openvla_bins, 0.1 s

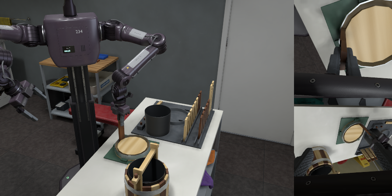R -471 42 1178, 48 59 66, 7 -77 64, 110. L -146 142 1526, 1 89 45, 72 31 -63, 9. Base. Camera 1778, -1 -89 -45

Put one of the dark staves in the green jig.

128 128 128 128 128 128 255 128 128 128 128 128 128 62 128 128 128
